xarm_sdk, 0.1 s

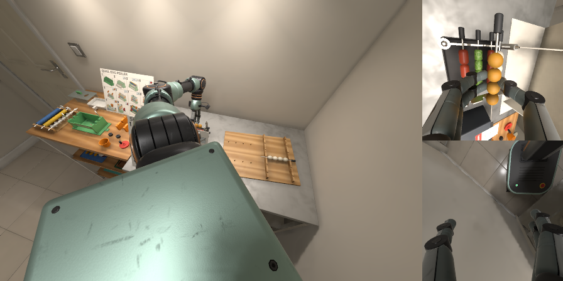R 224 -277 905, -3 -12 -99, -7 99 -12, 126, tips 0 -75 146, 12 74 147, -12 74 147. L 236 663 968, -30 -36 -88, -56 -68 47, 15, tips 0 16 145, 12 -16 147, -12 -16 146. Base. Head 66 52. Camera 82 70 1589, 25 55 -79, 91 -41 0
right.set_servo_cartesian([223.8, -276.9, 905.1, -173.4, -2.1, -176.4])
right.set_gripper_position(850)
right.move_thumb(0.0, -74.9, 145.6)
right.move_index(11.5, 73.6, 146.7)
right.move_middle(-11.5, 73.6, 146.7)
left.set_servo_cartesian([236.0, 662.8, 968.0, 152.0, 0.0, -39.4])
left.set_gripper_position(103)
left.move_thumb(0.0, 16.4, 145.4)
left.move_index(11.5, -15.8, 146.7)
left.move_middle(-11.5, -16.3, 146.5)
base.move(0.0, 0.0, 0.0)
head.move(65.8, 52.5)

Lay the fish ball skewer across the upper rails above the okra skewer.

right.set_servo_cartesian([223.7, -276.7, 905.2, -173.4, -2.1, -176.4])
left.set_servo_cartesian([229.7, 668.1, 937.7, 151.9, 0.1, -38.7])
left.set_gripper_position(5)
left.move_thumb(0.0, 5.4, 141.1)
left.move_index(11.5, -6.9, 143.7)
left.move_middle(-11.5, -8.4, 143.7)
head.move(65.7, 52.5)
